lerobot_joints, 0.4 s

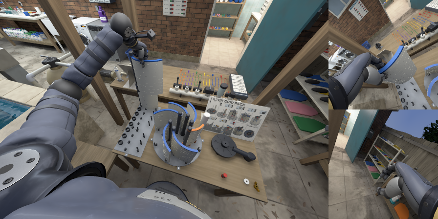R joints 81 74 -112 67 1 -21 115, 614 -681 1093, 45 -21 -87, 70 -52 49, 34, tips 15 22 124, 23 72 126, 6 72 125, -10 40 66, -21 39 59. L joints 71 47 -44 93 52 -92 36, 631 307 1276, 1 0 -100, -99 -11 -1, 5, tips 15 -37 124, 24 -57 125, 6 -57 125, -10 -42 56, -22 -42 51. Torso joints 879. Base. Head 18 51. Camera 123 23 1584, 60 19 -78, 31 -95 0
{"right_j1.pos": 81.3, "right_j2.pos": 73.9, "right_j3.pos": -111.7, "right_j4.pos": 67.1, "right_j5.pos": 1.4, "right_j6.pos": -20.9, "right_j7.pos": 114.6, "right_grip.pos": 36, "right_thumb_x.pos": 15.0, "right_thumb_y.pos": 22.5, "right_thumb_z.pos": 124.5, "right_index_x.pos": 23.5, "right_index_y.pos": 71.6, "right_index_z.pos": 125.9, "right_middle_x.pos": 6.4, "right_middle_y.pos": 71.5, "right_middle_z.pos": 125.3, "right_ring_x.pos": -10.2, "right_ring_y.pos": 40.3, "right_ring_z.pos": 65.8, "right_little_x.pos": -21.3, "right_little_y.pos": 39.4, "right_little_z.pos": 59.1, "left_j1.pos": 70.6, "left_j2.pos": 46.8, "left_j3.pos": -44.3, "left_j4.pos": 93.1, "left_j5.pos": 51.7, "left_j6.pos": -91.6, "left_j7.pos": 35.9, "left_grip.pos": 5, "left_thumb_x.pos": 15.3, "left_thumb_y.pos": -37.4, "left_thumb_z.pos": 123.9, "left_index_x.pos": 24.1, "left_index_y.pos": -57.1, "left_index_z.pos": 125.3, "left_middle_x.pos": 6.1, "left_middle_y.pos": -57.0, "left_middle_z.pos": 125.2, "left_ring_x.pos": -10.3, "left_ring_y.pos": -41.8, "left_ring_z.pos": 56.1, "left_little_x.pos": -21.9, "left_little_y.pos": -41.8, "left_little_z.pos": 51.2, "t1.pos": 878.6, "forward.pos": 0.0, "left.pos": 0.0, "turn_left.pos": 0.0, "pan.pos": 18.0, "tilt.pos": 50.9}

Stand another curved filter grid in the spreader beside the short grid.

{"right_j1.pos": 81.3, "right_j2.pos": 73.9, "right_j3.pos": -111.7, "right_j4.pos": 67.1, "right_j5.pos": 1.3, "right_j6.pos": -20.8, "right_j7.pos": 114.6, "right_grip.pos": 36, "right_thumb_x.pos": 14.9, "right_thumb_y.pos": 22.6, "right_thumb_z.pos": 124.5, "right_index_x.pos": 23.8, "right_index_y.pos": 71.7, "right_index_z.pos": 126.0, "right_middle_x.pos": 6.3, "right_middle_y.pos": 71.0, "right_middle_z.pos": 125.4, "right_ring_x.pos": -10.2, "right_ring_y.pos": 40.3, "right_ring_z.pos": 65.4, "right_little_x.pos": -21.6, "right_little_y.pos": 39.5, "right_little_z.pos": 58.3, "left_j1.pos": 76.3, "left_j2.pos": 39.9, "left_j3.pos": -48.4, "left_j4.pos": 104.0, "left_j5.pos": 50.4, "left_j6.pos": -105.0, "left_j7.pos": 52.6, "left_grip.pos": 0, "left_thumb_x.pos": 25.0, "left_thumb_y.pos": -90.6, "left_thumb_z.pos": 82.6, "left_index_x.pos": 17.3, "left_index_y.pos": -28.2, "left_index_z.pos": 108.6, "left_middle_x.pos": 4.2, "left_middle_y.pos": -29.3, "left_middle_z.pos": 106.1, "left_ring_x.pos": -10.1, "left_ring_y.pos": -41.6, "left_ring_z.pos": 56.2, "left_little_x.pos": -21.5, "left_little_y.pos": -41.8, "left_little_z.pos": 51.1, "t1.pos": 878.3, "forward.pos": 0.0, "left.pos": 0.0, "turn_left.pos": 0.0, "pan.pos": 18.0, "tilt.pos": 50.9}
